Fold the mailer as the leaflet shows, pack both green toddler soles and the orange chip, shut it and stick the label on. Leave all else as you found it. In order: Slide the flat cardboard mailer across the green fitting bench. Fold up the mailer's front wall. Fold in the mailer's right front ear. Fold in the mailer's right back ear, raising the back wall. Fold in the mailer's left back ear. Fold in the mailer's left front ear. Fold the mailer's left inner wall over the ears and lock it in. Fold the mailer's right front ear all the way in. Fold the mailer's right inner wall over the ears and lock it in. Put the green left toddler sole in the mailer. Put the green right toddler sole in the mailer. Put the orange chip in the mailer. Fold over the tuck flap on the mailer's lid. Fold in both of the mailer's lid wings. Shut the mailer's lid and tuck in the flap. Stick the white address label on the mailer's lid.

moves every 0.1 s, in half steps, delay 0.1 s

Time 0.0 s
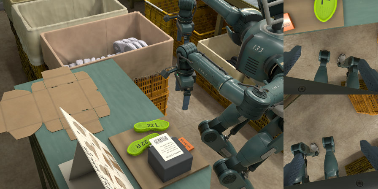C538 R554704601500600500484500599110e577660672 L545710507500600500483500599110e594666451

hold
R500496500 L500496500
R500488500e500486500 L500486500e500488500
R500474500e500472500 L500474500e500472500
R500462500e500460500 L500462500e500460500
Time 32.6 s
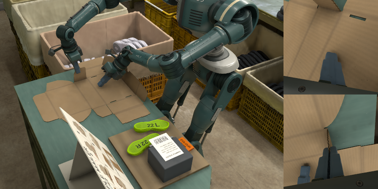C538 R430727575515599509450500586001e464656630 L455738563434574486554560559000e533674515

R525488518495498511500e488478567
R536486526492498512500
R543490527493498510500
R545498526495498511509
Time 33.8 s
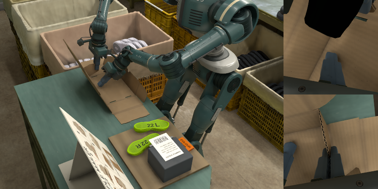C538 R452732588487599491449501586003e465655664 L455738563434574486554560560000e534674514

R492528512507472494500e499500497
R481520511511468492500e496498489
R480524510511466492500e496502485
R481530509512470494509
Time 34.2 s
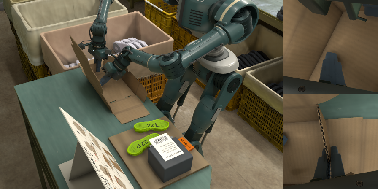C538 R450735591494599492433502574004e465655664 L454738563434574486554560560000e534674514

R484536506511476496500
R489540504510486498500
R493540501
R494534499
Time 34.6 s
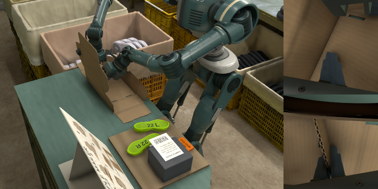C538 R449739591497600496425501566004e464657661 L454738563434574486554560560000e534674514

R493534501500500504500
R493532501490500513500
R491528500478498523500
R492526498472498527500
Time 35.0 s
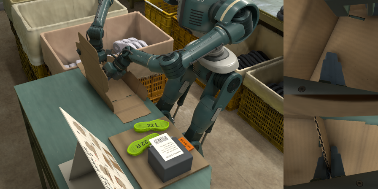C538 R449739591490599488425501566005e466657665 L454738563433573486554560560000e534675514

R492524498475500526500
R494526499485500517500
hold
hold
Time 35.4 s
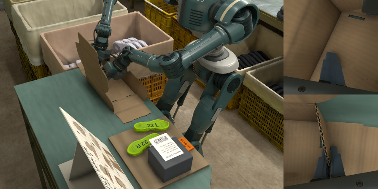C538 R449738591479595476425500566004e468658672 L454738563434573486554560560000e534675514

hold
R495530502500500500490 L520504476
R495534502 L537476449504500491500
L551470420509502491500
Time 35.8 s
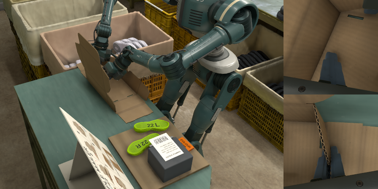C538 R448738590481594472424503565002e468658673 L458736558436575487555558560000e536673508

L554474419514506493500e559466399
R496536509 L560488415514508493500
L560492415516508494500
L560494415516508494500
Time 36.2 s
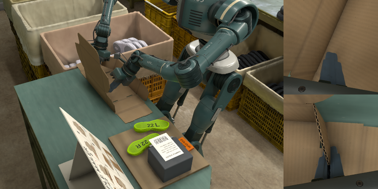C538 R448738590480594472424503565002e468658673 L471732541438578498560549563000e551667488

L558496415516508494500
L553496415516508494500e591462439
L542496411515506496500e584454449
L511498406513504500500
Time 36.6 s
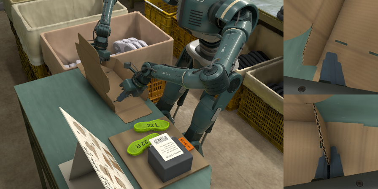C538 R448738590480594472424503565002e468658673 L483730523440579510565540565000e570659474

L477500407512502503500
L438504440507500503500
L420510482504500502500
L442516528
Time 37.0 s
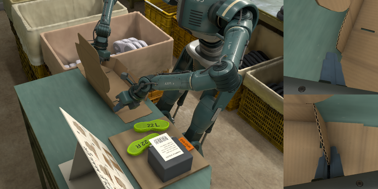C538 R448738590480594472424503565002e468658673 L474730510438577516565538566000e568655474

L484520552496500498500
L525518565491500496500
L543512569487500494500
L535514585482500491500e471520519
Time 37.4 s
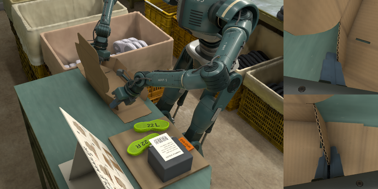C538 R448738590480594472424503565002e469658673 L476731521440579511565540564000e566659476

L513518590476498489500
L486518586471496491500
L462512577469496494500
L439502555471496495500
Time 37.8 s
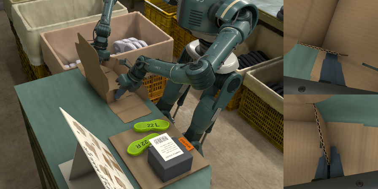C538 R448738590480594472424503565002e469658673 L475733538444583494566548558000e550663487

L432496536476498495500
L478474532489502490500
L539454534503504484500e494462493
L578448517513504482500e522458462
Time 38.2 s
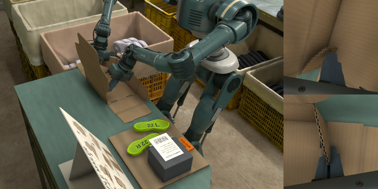C538 R448738590480594472424503565002e469658673 L471727546450586487570548553000e540659495

L591454499514504484500
L598460484514504484500
L599466482513502486500
L602484490513502486500
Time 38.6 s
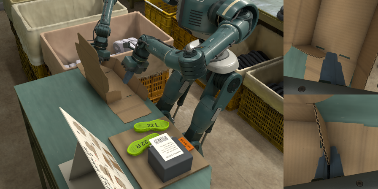C538 R448738590480594472424503565002e469658673 L491718545459591497575536555000e551653484

L605502503514504484500
L608514511515504483500
L599526511514504484500e554512470
L557558505514504484500e535522486
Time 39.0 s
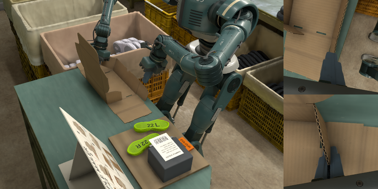C538 R448738590480594472424503565002e469658673 L514720547468595507580523556000e563655477

L509586495512504484500
L466574478509504486500
L443542466505504489500
L425510462
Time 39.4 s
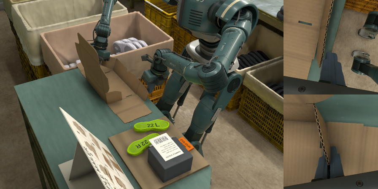C538 R448738590480594472425503566002e469658673 L510733543478596514583511555000e564659477

L417498470
L411502491
L413506516
L428500546e434502546
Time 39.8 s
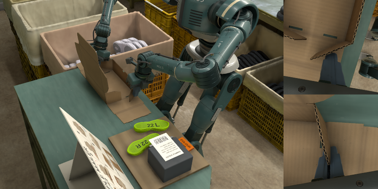C538 R448738590480594472425503566002e469658673 L494732541479597515583510554000e555659482

L445498560e440504547
L469500543e463502531
L488502516
L496502500
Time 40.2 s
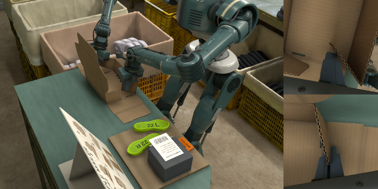C538 R448738590480594472425503566002e468657673 L486732549478597514583510554000e547659489

hold
hold
hold
hold
L503460499491496514500
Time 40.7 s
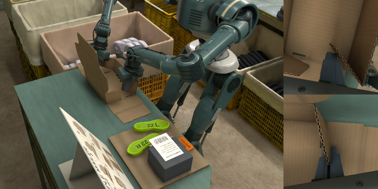C538 R448738590480594472425503566002e469657673 L486732549478597514583511554000e547659489

L512424497483490527500
L539430483476488537500
L568464468470488539500
L586488459470488541500
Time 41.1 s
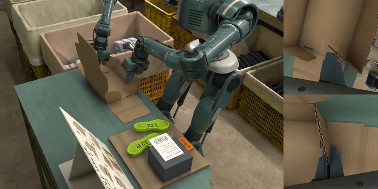C538 R448738590480594472425503566002e468657673 L493719547458591500575535556000e552653483

L585504456470488541500
R499536506499500497500 L575530454468488540500
R500534504490500493500 L562556454467490537500e516568508
R500534504482500487500 L551570453468490536500e527586513
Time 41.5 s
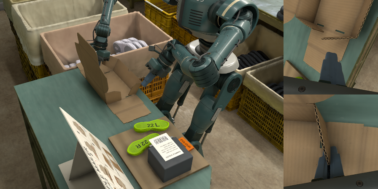C538 R448738590481594471425505566002e469657674 L510722538435572476555567550000e558663481

R500534504477500487500 L538568456469492534500e551600513
L505544461479494526500e561574502
R501534503491502500500 L465516461490496517500e548532492
L438498462497498512500e526500488
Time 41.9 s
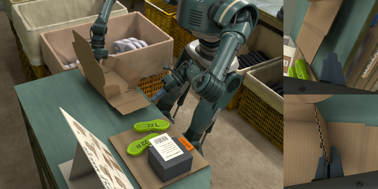C538 R448738590489592463425517564002e470657677 L515733529423551461537585538000e569678482

R503534504497500501500 L438496467498500510513e504488491
R502534505506500507500 L451484486489506515500
R502536505515500511500 L465474508475512519527e489512510
R504536506522498515500e488508470 L467468522470514521500e496530518
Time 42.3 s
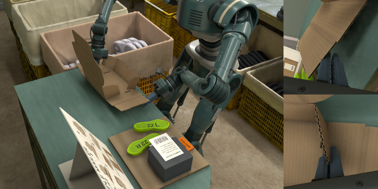C538 R448738590485592464426514566002e470658676 L505731525418541460529590532013e568677482

R504536506523498513500 L466470526469514523523e496534522
R503536508519498507500 L459472536468514525500e488536530
L455478545468514525513e476534537
L454484547469508514500
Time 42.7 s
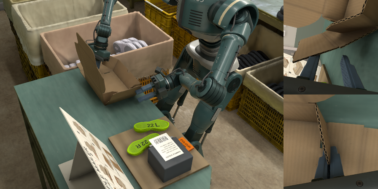C538 R448738590478593471426503567002e469657673 L498724531409516462515599507045e566685488

L454486542470504503507e462520539
L451488534469502496500e464512534
L448492522467502491500e462498529
L443496504463500485500e461482517
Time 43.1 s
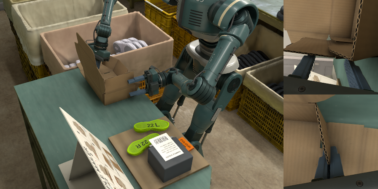C538 R448738590478593471426503567002e468657673 L489721539408505462512598484055e558687495

L444502491462502478500e465474508
L460510496458502471500e468476507
L476516509455502470500e468484516
L486520516453502469500e467488522
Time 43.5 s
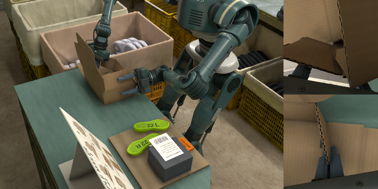C538 R447738590478593471426503567002e469657673 L480720538408509461527586457055e551682497

L489524515453502469500e468490525
L491526515453502469500e468492527
L491528515455502470500
L492526512471500482500
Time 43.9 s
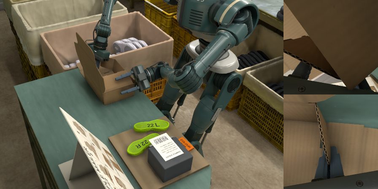C538 R447738590478593471426503567002e468657673 L479721540410517459542560432055e545677499

L495522506487498494500
hold
L499504497
hold
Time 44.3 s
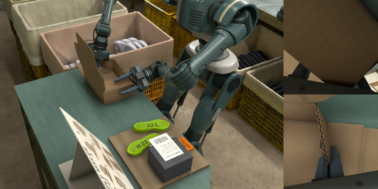C538 R447738590478593471426503567002e468657673 L479723541411518458545551427055e544679501

R506538507 L495504497498500499496
R506542507 L489506495497502496500
R506544507 L484506492497504496500
L481506489497506496500
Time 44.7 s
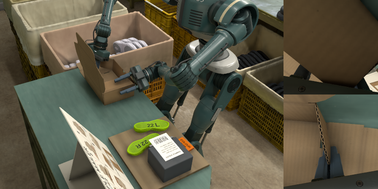C538 R447738590478593471426503567002e468657673 L478723541411517458545550426051e544678501

L483506490
L489506495499502497500
R507544508512496499500
hold
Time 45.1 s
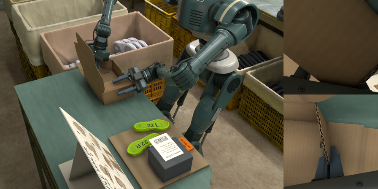C538 R447738590478593471426503567002e468657673 L476724540410518460543548424051e544677500

hold
L493510497492504483497
L493516497485510466494
L492518498480512458500
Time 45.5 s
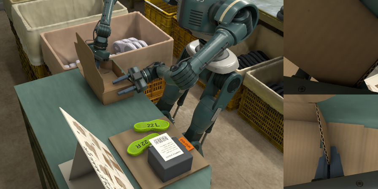C538 R447738590478593471426503567002e468657673 L476725540411525461546539420045e543674499

L493520501481512456500
L494524499485510453500e484460497
L495526496490506451494e483458499
L496526494491504449500
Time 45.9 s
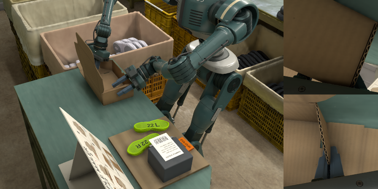C538 R447738590477593471426503568002e468657673 L476728540421548463549515414040e540666499

L496526494493504448497
L492524489495502449500
L488520488500500449500
L486518487503498451500
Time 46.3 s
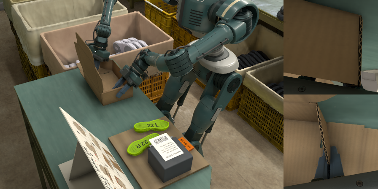C538 R447738590477593472427503568002e468657673 L475732539442572462549494413037e537660500

L485516484507496452463
L485514484511496468500
L484512488515498483500
L488510492513498495500
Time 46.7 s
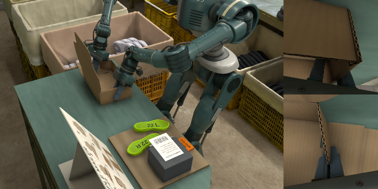C538 R446738590476593473428502569002e468657673 L474735535460586468548490413013e537658499

L491508496511498501500
L495510491503494499500
L495508491497494496500
hold
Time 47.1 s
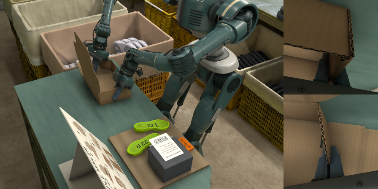C538 R446738590476593473428502569002e468657673 L474735536457587476547499412008e540658495

hold
L476518484497500496509
L461528479497504496500
L464536483497502496509
L478540490496498498509
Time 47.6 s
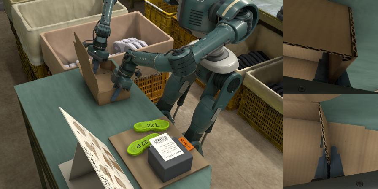C538 R446738590476593473428501570003e468657672 L470736534458588478543498410010e539659496

L487536494
hold
hold
L487530494
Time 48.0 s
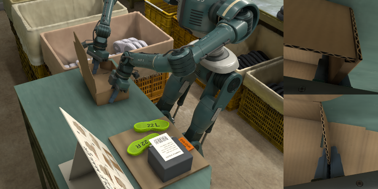C538 R446738590476593473428502569003e468657672 L470737534460589479543498410010e539659497

R515540505509490495537 L487528494493496506507
R507520503510500494500 L491524496
R500500500510516489500 L495520497
R500490487507530486500 L497518496493494506500
